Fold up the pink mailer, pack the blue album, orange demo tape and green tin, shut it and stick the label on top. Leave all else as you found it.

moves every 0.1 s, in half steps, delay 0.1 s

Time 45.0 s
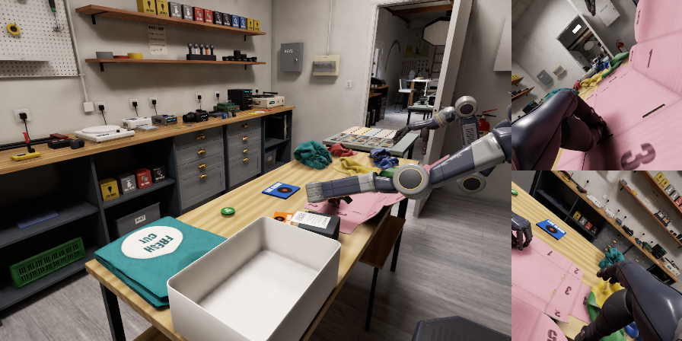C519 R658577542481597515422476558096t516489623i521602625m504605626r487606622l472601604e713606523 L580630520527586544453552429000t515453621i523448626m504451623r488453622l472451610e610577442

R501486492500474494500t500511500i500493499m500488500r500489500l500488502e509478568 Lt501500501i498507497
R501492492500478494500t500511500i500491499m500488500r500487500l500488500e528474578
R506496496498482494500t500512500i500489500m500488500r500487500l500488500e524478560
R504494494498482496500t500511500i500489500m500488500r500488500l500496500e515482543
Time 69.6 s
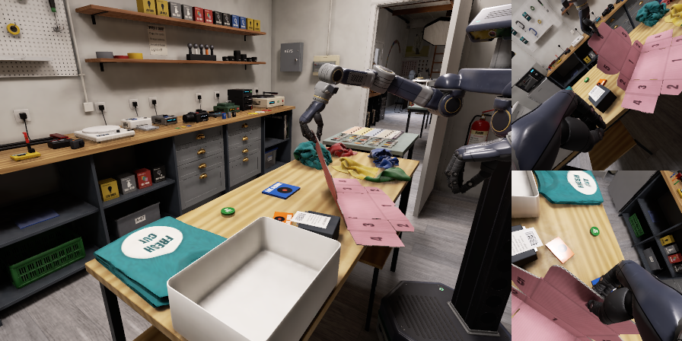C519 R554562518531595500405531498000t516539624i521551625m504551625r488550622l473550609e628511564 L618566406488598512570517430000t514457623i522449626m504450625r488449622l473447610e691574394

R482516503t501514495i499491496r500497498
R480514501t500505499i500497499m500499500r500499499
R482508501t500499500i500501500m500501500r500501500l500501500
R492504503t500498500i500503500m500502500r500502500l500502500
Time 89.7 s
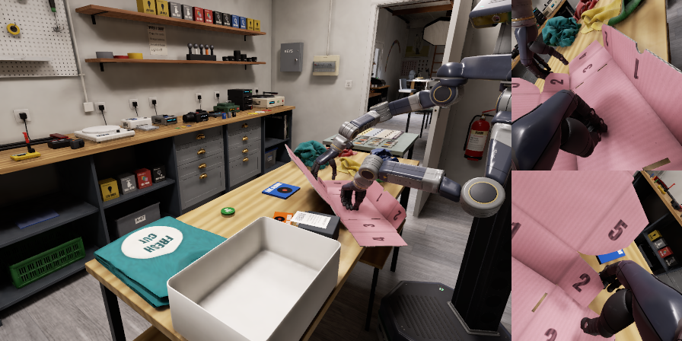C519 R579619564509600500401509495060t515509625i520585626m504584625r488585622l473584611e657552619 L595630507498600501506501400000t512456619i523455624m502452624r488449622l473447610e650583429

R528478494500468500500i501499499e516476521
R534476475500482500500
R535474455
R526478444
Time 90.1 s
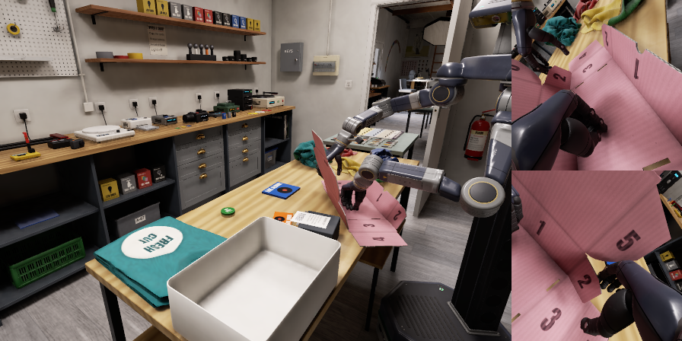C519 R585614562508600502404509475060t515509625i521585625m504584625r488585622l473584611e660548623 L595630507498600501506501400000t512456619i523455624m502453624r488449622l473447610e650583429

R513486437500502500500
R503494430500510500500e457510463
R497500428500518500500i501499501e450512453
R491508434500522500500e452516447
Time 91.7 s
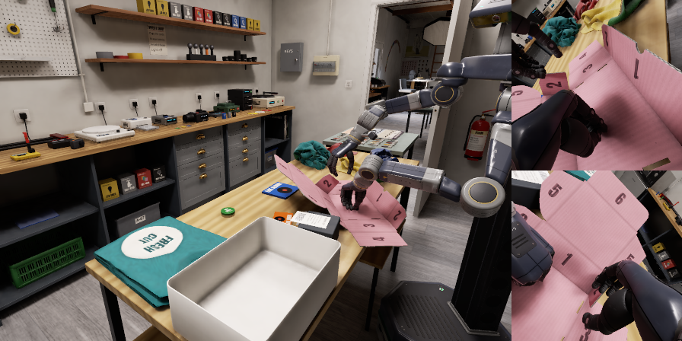C519 R591603541508600500401508488039t515519625i521573626m504573625r488574622l472579610e650548615 L595630507498600501506501400000t512456619i523455624m502452624r488449622l473447610e650583429

R569500533496464506500t500504500m500498500l500497500e581492560
R571500533496464506500t500505499i500496500m500498500l500496500
R571500533496464506500t500502499i500499500m501500500
R571500533496464506500i500501500m500500501
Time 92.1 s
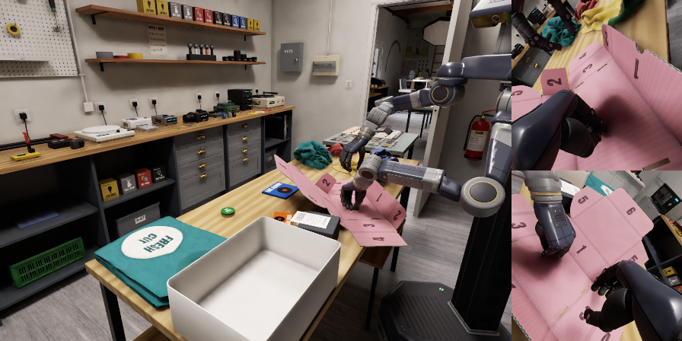C519 R606602548503600500408502462030t515524625i521569626m504569625r488570622l472574609e667546628 L595630507498600501506501400000t512456619i523455624m502452624r488449622l473447610e650583429

R571500533496464504500m500500501
R569502533498464504500m499500500e581444532
R568506529498464506500e572432525
R574520519498474504500
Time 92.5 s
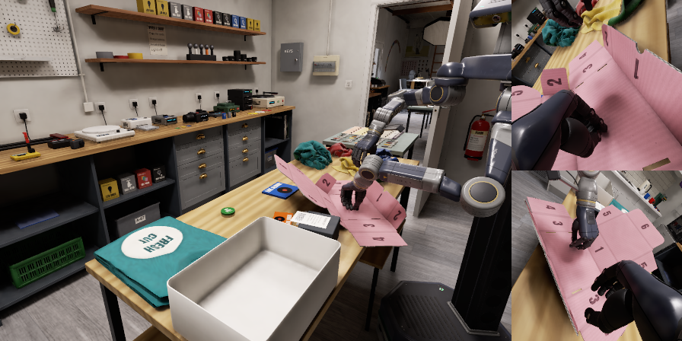C519 R621602556498600498422497438030t515525624i521569626m504569626r488570622l472572609e687538636 L595630507498600501506501400000t512456619i523455624m502452624r488449622l473447610e650583429

R583542504
R586558492
R581566486
R555566488
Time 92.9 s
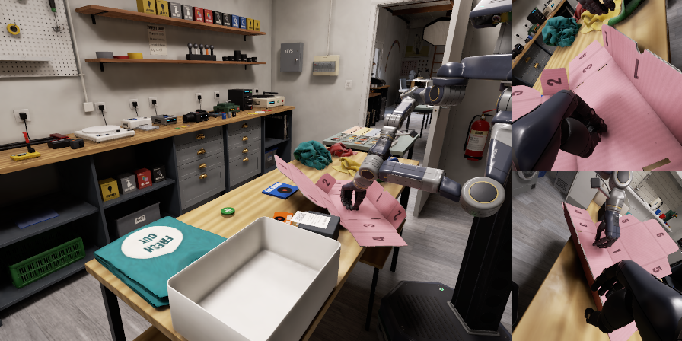C519 R639610557496600497429495430030t515525624i521569626m503569625r488570622l472572609e704538637 L595630507498600501506501400000t512456619i523455624m502452624r488449622l473447610e650583429

R522564492
R498566498
R488566499t500498501i500501500m501501500r500501500l500502500 L508526497
R484544507500498500500t500492501i500507500m501507500r500508500l500508500
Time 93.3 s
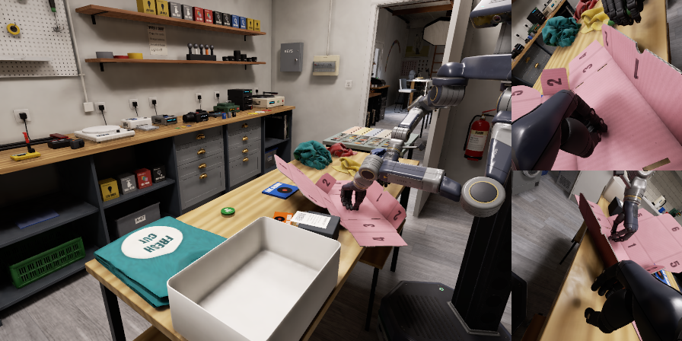C519 R646625555496600497429495430030t515525624i521569626m503569625r488570622l472572609e712550633 L595630507498600501506501400000t512456619i523455624m502452624r488449622l473447610e650583429

R479510518
R476494530500498500500
R474490532500498500500t498498500i500499500m500499500r500499500l500498500
R472486526500494500500t499493500i500506500m500506500r500506500l501503500 Lm498492504
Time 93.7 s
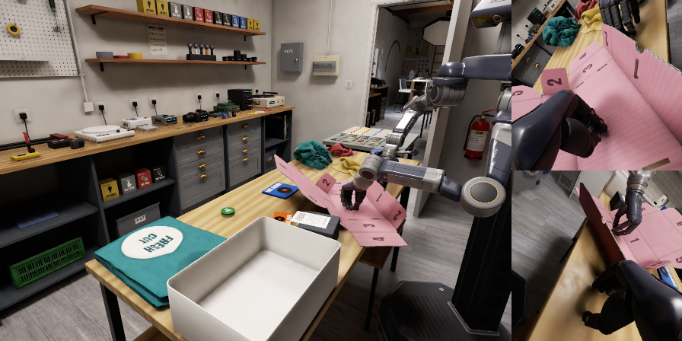C519 R642629559497600496430495429043t516518625i521576626m504576625r488577622l472579609e705547634 L595630507498600501506501400000t512456619i523455624m502452624r488449622l473447610e650583429

R467484516498490502500t500492500i500508500m500509500r500508500l501507500
R463484513496488502500
R463484511496486502500r500505500l500505500
R469486510498490504500r499504499l499502500
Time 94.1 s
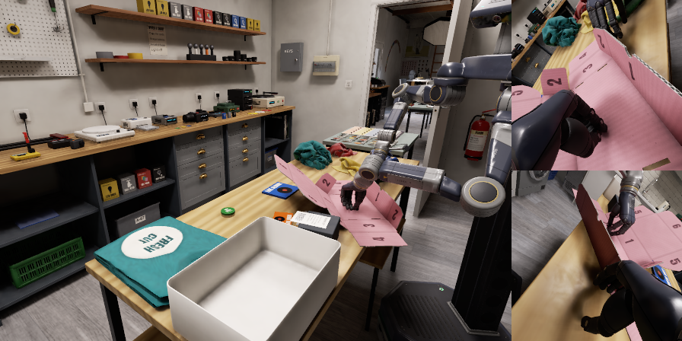C519 R635626563496600495435493424057t515511625i521583626m504584625r488583622l473585609e687530637 L595630507498600501506501400000t512456619i523455624m502452624r488449622l473447610e650583429

Re465468487
Re498500498
Rr500501500e508506503 L508524497
Re504504502
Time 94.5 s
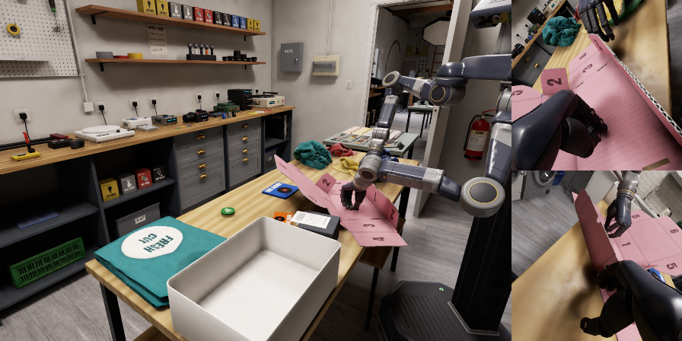C519 R631625565495600494439492421060t515509625i521584626m504585625r487587621l472587609e675518634 L595630507498600501506501400000t512456619i523455624m502452624r488449622l473447610e650583429

Rr500500501e500502500
Rr500499500e498502498
Rr500499500e500502500
Re500500500
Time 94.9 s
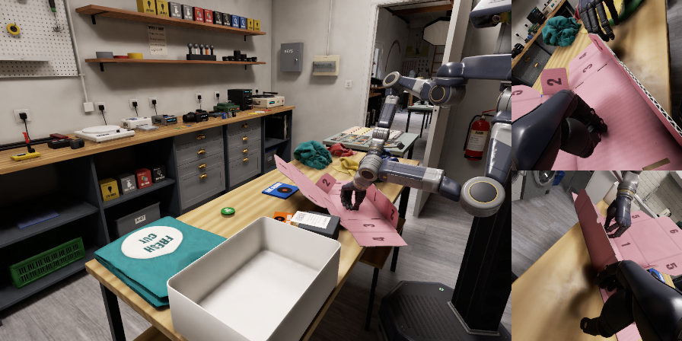C519 R631625565495600493439492421060t515509625i521584626m504585625r487587622l472587609e676519634 L595630507498600501506501400000t512456619i523455624m502452624r488449622l473447610e650583429

Rr500499500e500500500
Re498502498
Re498498500
Re498498500
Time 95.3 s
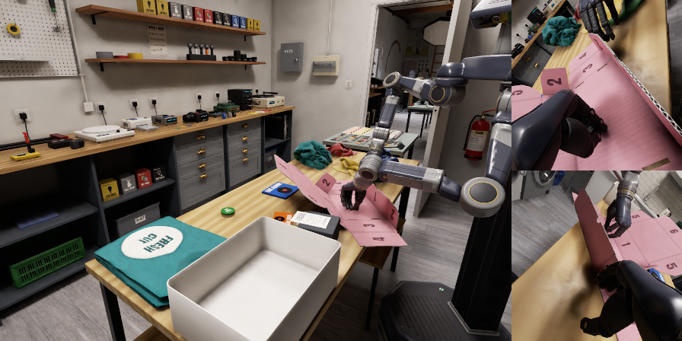C519 R631625565495600493439492421060t515509625i521584626m504585625r488585621l472587609e676519634 L595630507498600501506501400000t512456619i523455624m502452624r488449622l473447610e650583429

Re498502498
Rl500501499e498502498
Re500500500
Re514512505
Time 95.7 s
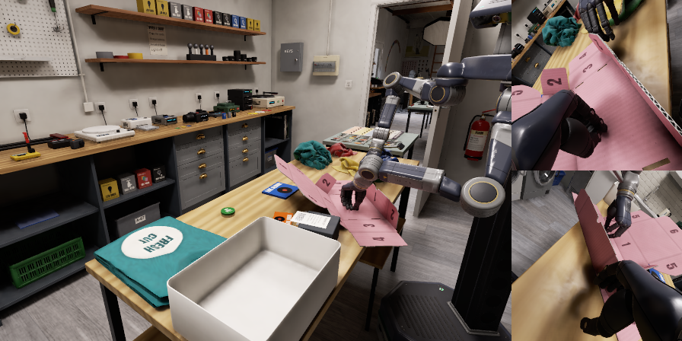C519 R631625565495600493439492421060t515509625i521584626m504585625r488585621l473587609e676519634 L595630507498600501506501400000t512456619i523455624m502452624r488449622l473447610e650583429

Re516514505
Rl500500501e517514507
Rl500499501e519516507
Rl500500501e521518507
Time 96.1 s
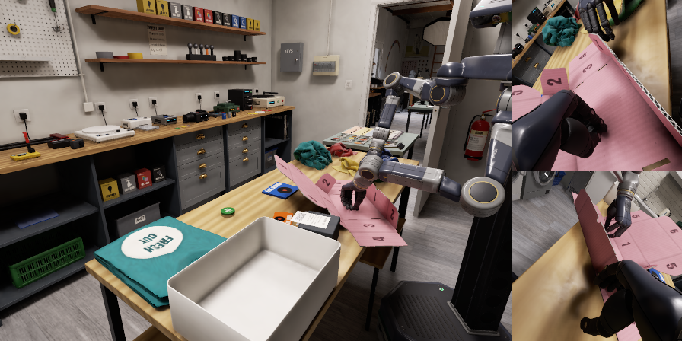C519 R631625565495600494439492422060t515509625i521584626m504585625r488585621l473587609e676519634 L595630507498600501506501400000t512456619i523455624m502452624r488449622l473447610e650583429

Rt500499500i500502500m500501500r499501501l500501500e523520508
R488496499500492500500t500492500i500508500m500507500r499508500l500505499e461472483
R468490500500478498500r499510500l500507498e421444460
R456486501500470498500r500509499l500505498e435456465 L508524497
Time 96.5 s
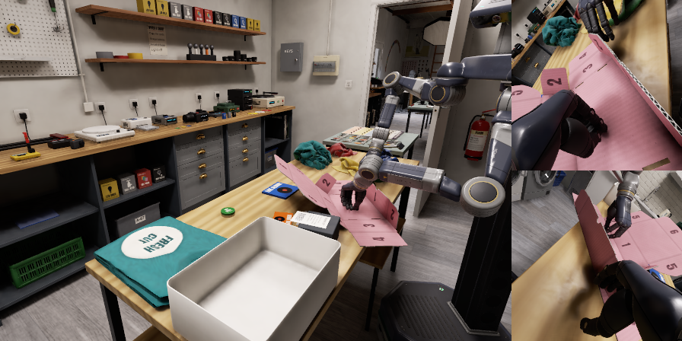C519 R630624565495600493440491420064t515508625i521586626m504586625r487587622l473588610e673517633 L595630507498600501506501400000t512456619i523455624m502452624r488449622l473447610e650583429

R456484503500468498500i500502500m500502500r500507499l500503499e475490486
R460486501500470500500t500492500i500508500m500508500r500513499l499507497e509528509
R467492492500472500500r500513499l499507497e534572526
R469496488500474500500r500511499l499506497e577654535 Le502506504
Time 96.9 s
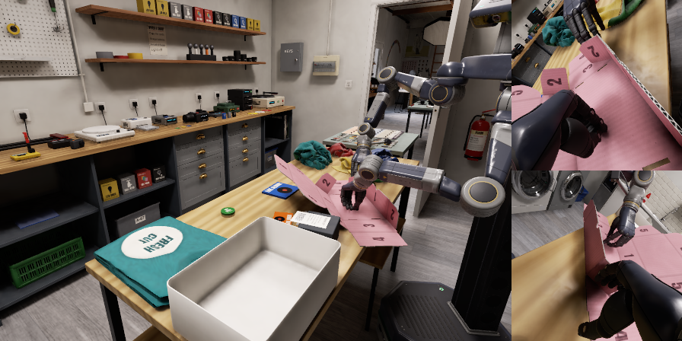C519 R621621565497600492461491408079t515500625i521594626m504593626r487597622l473594608e666514630 L595630507499600501506501400000t512456619i523455624m502452624r488449622l473447610e650583429

R467498486502474500500m500504500r500502500e539626513
R461500491504472500500r500495501
R465500485502472500500m499504500r500494501 Lt498504501
R472498476500470500500m499503499
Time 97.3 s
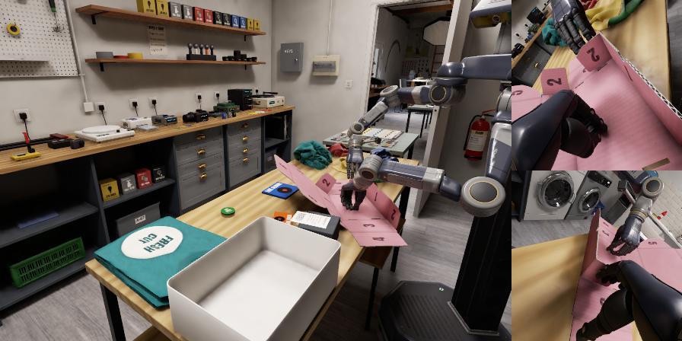C519 R614620563499600491480491402089t515494625i521599626m504598626r487605621l473596606e671536632 L595630507498600501506501400000t512456619i523455624m502452624r488449622l473447610e650583429

R478496470500468500500m499503499r500498500
R481496465500468500500
R481496463500470502500
R486498467500472502500
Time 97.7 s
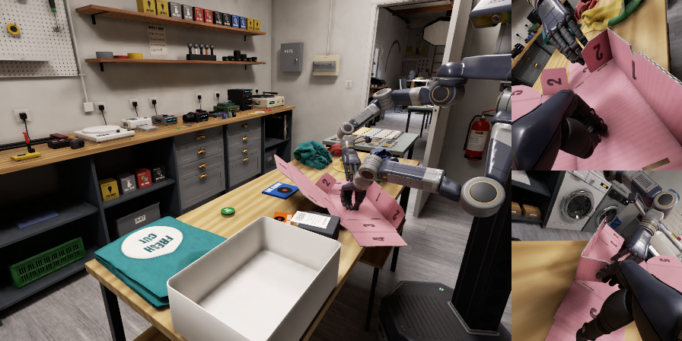C519 R609620557501600491504491400091t515494625i521599626m504601625r487600622l473596606e660538626 L595630507498600501506501400000t512457619i523455624m502452624r488449622l473447610e650583429

R494502468500474500500m500499500
R502504470500476500500m501498500
R502504472500478500500i500502499
R501478490502484500500
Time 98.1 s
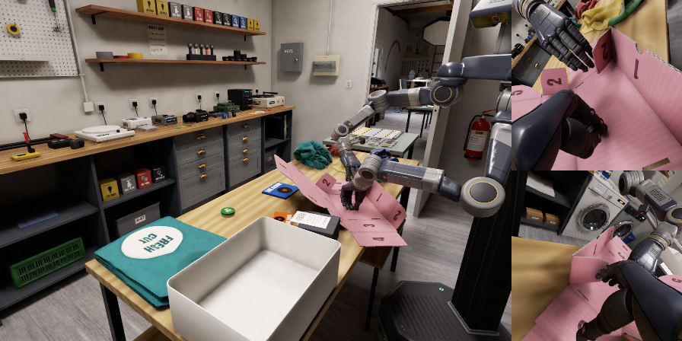C519 R607620550502600491524491403090t515494625i521598626m504601625r487600622l473596606e652539620 L595630507499600501506501400000t512457619i523455624m502452624r488449622l473447610e650583429

R501440514i499503499
R500426530496504498500
R498440530490512495500
R496458524487520491500i500501500
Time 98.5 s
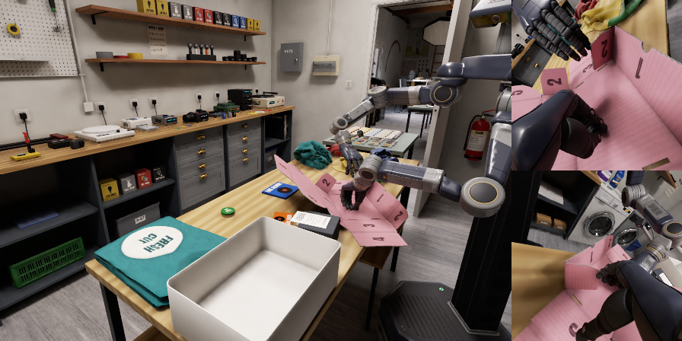C519 R607610552503600491530491405090t515494625i520600625m504600625r487600622l473596606e652534621 L595630507498600501506501400000t512457619i523455624m502452624r488449622l473447610e650583429

R495468520485524487500i501499500
R495470520483526487500
R495472520483526487500
R495472520483526487500 Lt499504501
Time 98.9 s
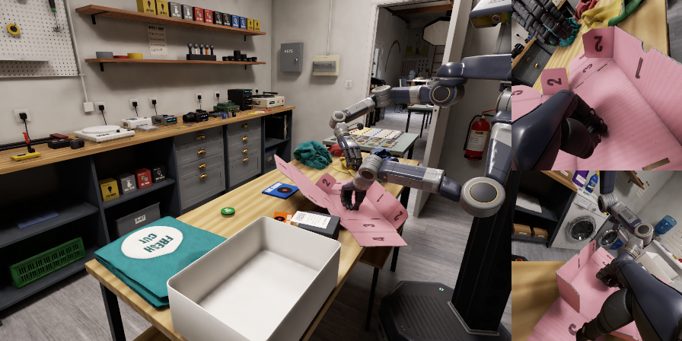C519 R606602556508597479512478403090t515494625i521600625m504600625r487600622l473597606e659534626 L595630507498600501506501400000t512457619i523455624m502452624r488449622l473447610e651583429

R497472520483526487500
R499480514489518491500
R500492504496508496500
Lt499503501
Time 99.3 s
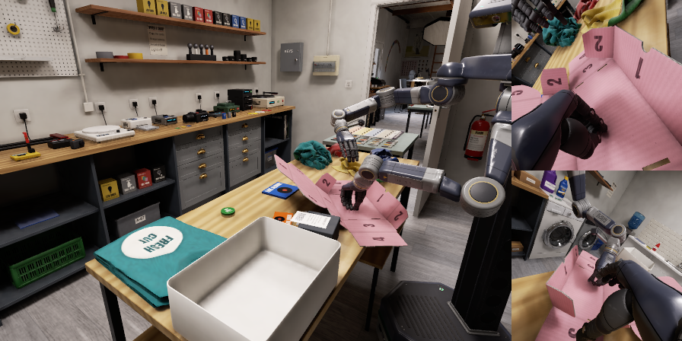C519 R606596560511593466493466406090t515494625i521599625m504600625r487600622l473597606e666536630 L595630507498600501506501400000t512458619i523455624m502452624r488449622l473447610e650583428

R500500498
hold
Ri499500500m500498500
Rt500498499i498502500m499484499r500491500l500501500
Rt500496499i496504500m500456482r500467493l502479504
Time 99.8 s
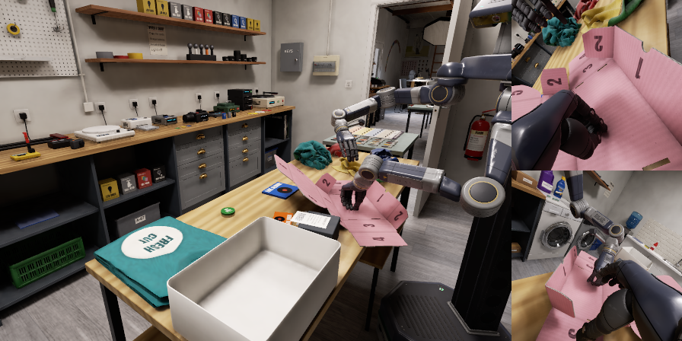C519 R606596560511593465492466406090t515494625i521600625m504598625r487600622l473597606e666536630 L595630507498600501506501400000t512458619i523455624m502452624r488449622l473447610e650583429

Rt500494499i495505499m501451462r502444467l506450491
Ri496504499m502463457r503452450l507443465
Rm502486471r502476458l504465454
Rr501495479l501491465
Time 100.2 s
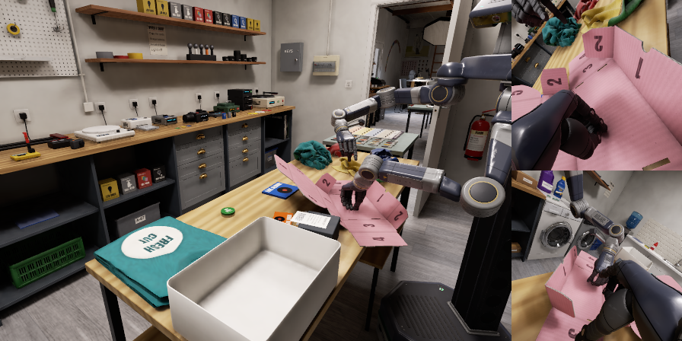C519 R606596560511593465492466406071t515489623i516605624m505545585r490541582l479540586e666536630 L595630507498600501506501400000t512458619i523455624m502452624r488449622l473447610e650583429

Rm501499494l499503486 Lm498493504
Rm500500495r500500498l501500496
Rr500501495l501500497
R497510512502498500500t500511501i500493501 Li502492502
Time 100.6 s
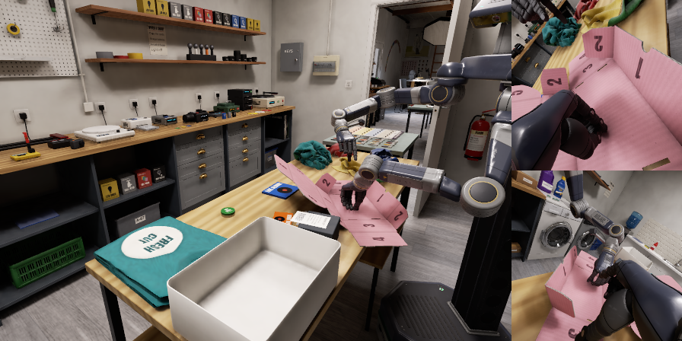C519 R606596560511593465492466406071t515488623i515605624m506543575r490540570l479539562e666536630 L595630507498600501506501400000t512458619i523455624m502452624r488449622l473447610e650583429

R487536543508496499500t500516500i500488501l500501498
R481558568512496499500t500514499i500488501
R478566578514496499500t500510494i500493499
R479568576514494501500t500511487i499492490 Lt499502501
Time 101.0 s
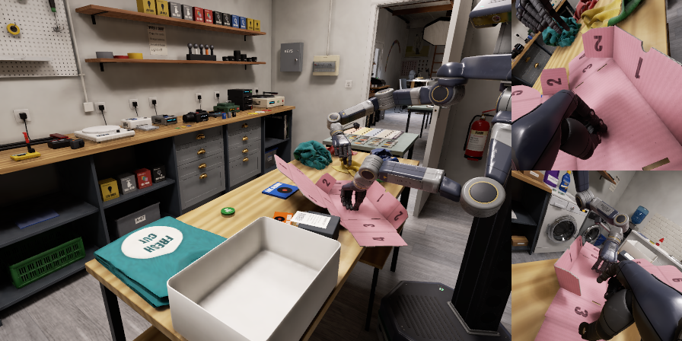C519 R603605571513595471494472404048t515504623i515591626m506544574r490540566l479539560e664537628 L595630507498600501506501400000t511458619i523455624m502452623r488449622l473447610e650583429

R483574565512494501500t501511485i500490485
R487582547508496499500t500504491i501490484
R494586523506500500500t500504494i500497492
R498580504i501497496 Li503493503
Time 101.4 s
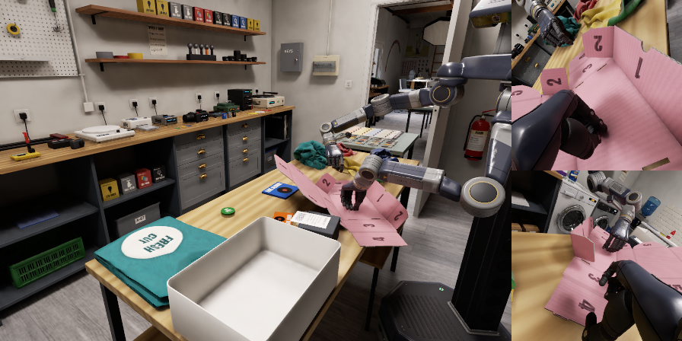C519 R600622584514597478497479402031t516515609i516579610m506544574r490540566l479539560e658544623 L595630507498600501506501400000t511458619i523455624m502452623r488449622l473447610e651583428

R500562498t500503500i500499501
R500540496t500501499i500499498 Li502493502
R499518490t500503499i500499500
R501508482t500507498i501495498m500500497r500500498l500500498
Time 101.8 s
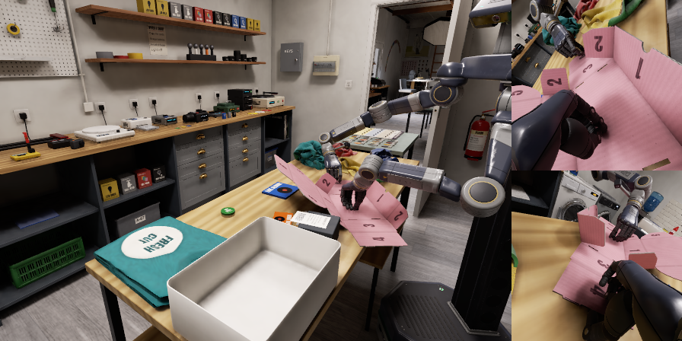C519 R599633584514597479496480402028t517518607i516577608m506544574r490540566l479539560e655552618 L595630507498600501506501400000t511458619i523454624m502452624r488449622l473447610e651583429

R502506478t499500500i500499499m500500501r500499500l500499500
R503500480m500500501l500500501
R503492480r500500501l500500501 L508526497
R503484484t499500500 Li502494503
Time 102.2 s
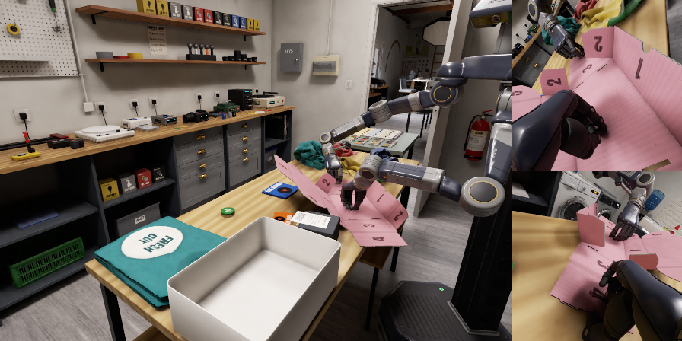C519 R599633582513597481496481402029t516516607i516576607m506544574r490540566l479539560e655552618 L595630508498600501506501400000t511459619i523455623m502452624r488449622l473447610e650583429

R503476484t500502499 Li502494503
R503470482
R502462476t500504498
R502460470t500505498
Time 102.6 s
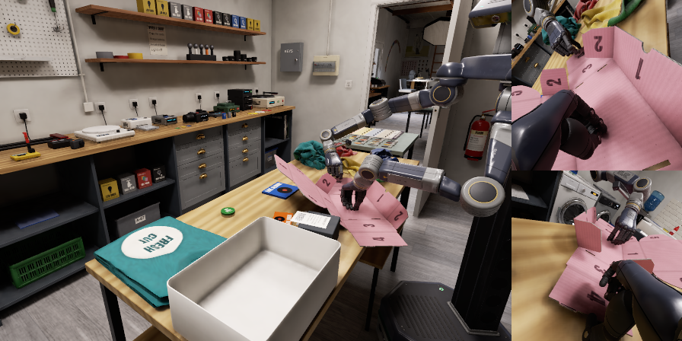C519 R599628581513597480496481402031t516514608i516576607m506544574r490540566l478539560e656549620 L596630508498600501506501400000t511460619i522456623m502452623r488449622l473447610e651583429

R502468468t499506497
R503474464
R503478462t499506497
R503480462t499506497
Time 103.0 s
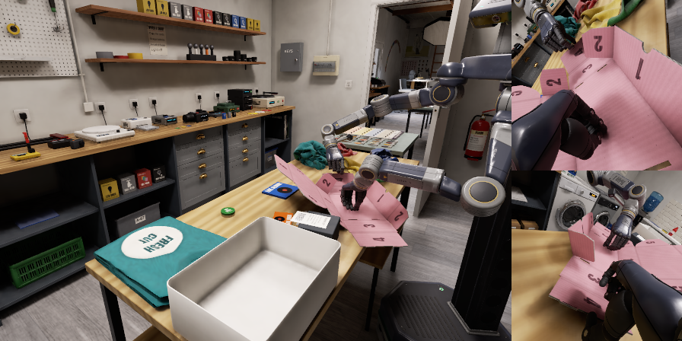C519 R599621578513597481496481402029t517516607i516576607m506544574r490540566l478539560e658545623 L596630507498600500506500400000t511460619i522457623m503453623r488449622l473447610e651583429

R503486458 Lt500501500
R503490456t498504498
R503494456
R503496458t497500500
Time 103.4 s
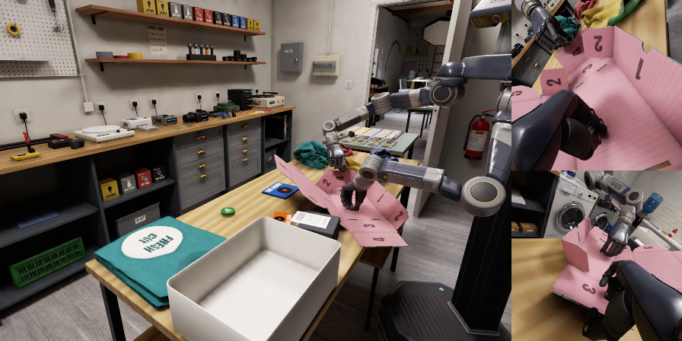C519 R599616572513597481496481402023t517521605i516576607m506544574r490540566l478539560e657542624 L596630507498600501506501400000t511460619i522456623m503452623r488449622l473447610e651583429

R501498460t497498501
R501500462t497497501
R501498464t497496502
R499496482t497496502
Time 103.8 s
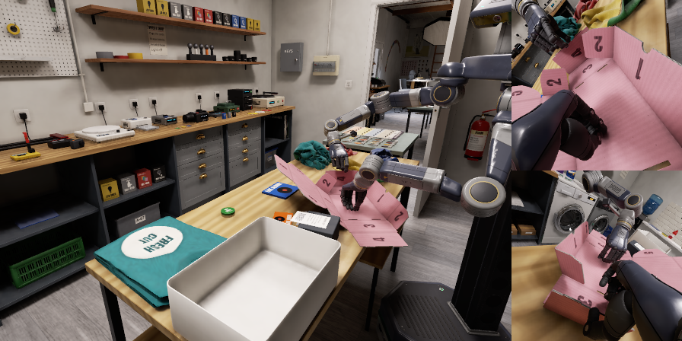C519 R600614565513597480496480402023t516521605i516576607m506544574r490540566l478539560e656541623 L596630507498600501506501400000t511460619i522456623m503452623r488449622l473447610e650583429

R498488528t497496501
R499492570t498496501 Li502493503
R499514590t501499500
R500528578t502500500 L506524498
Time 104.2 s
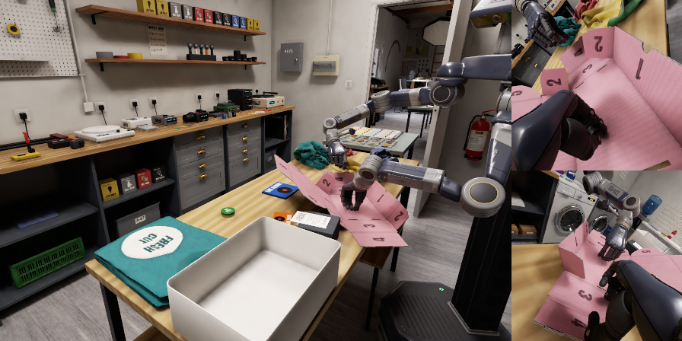C519 R599613573513597480496480402028t514517607i516576607m506544574r490540566l478539560e658540624 L596630507499600501506501400000t511460619i522456623m503452623r488449622l473447610e651583429

R501520540
R501506510
Lt500500501
hold
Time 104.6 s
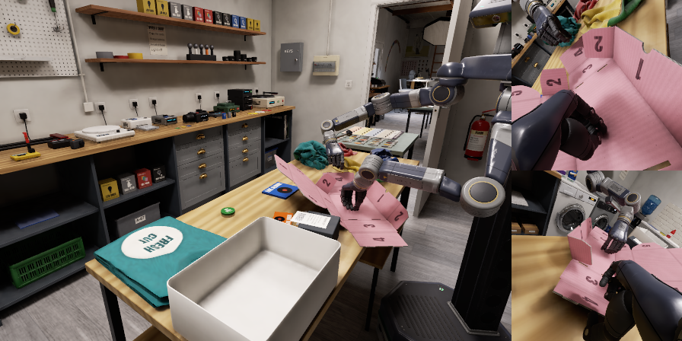C519 R600617582513597479496479402028t516517606i516576607m506544574r490540566l478539560e659543624 L596630507499600501506501400000t511460619i522456623m503452623r488449622l473447610e650583429

Li501494502
hold
R500522502
R500550504
R500558498
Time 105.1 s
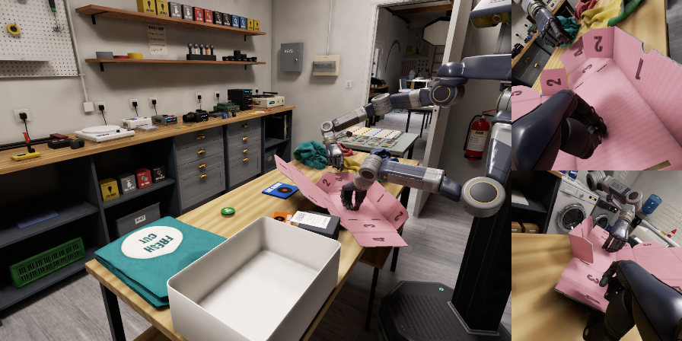C519 R600620582513597479496480402028t516517606i516576607m506544574r490540566l478539560e659543624 L596630507499600501506501400000t511460620i522455623m502452623r488449622l473447610e650583429

R501550488
R500528478
R500506470
R501494464
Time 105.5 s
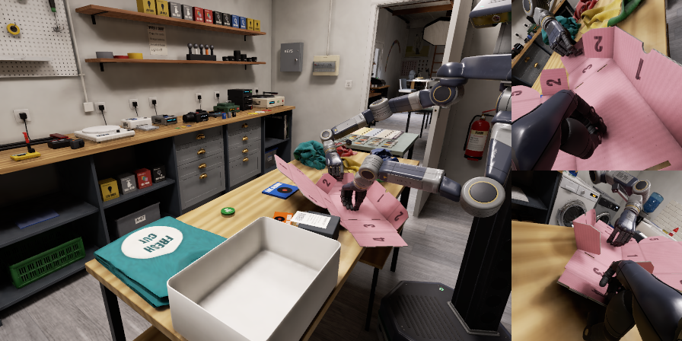C519 R600628579514597479496480402028t516517606i516576607m506544574r490540566l478539560e657549620 L596630507499600501506501400000t511460620i522455623m503452623r488449622l473447610e650583429

R501490464t500502500i500498500
R500490476t501505500i501495501
R501492490
R500492496t500499500i500495500
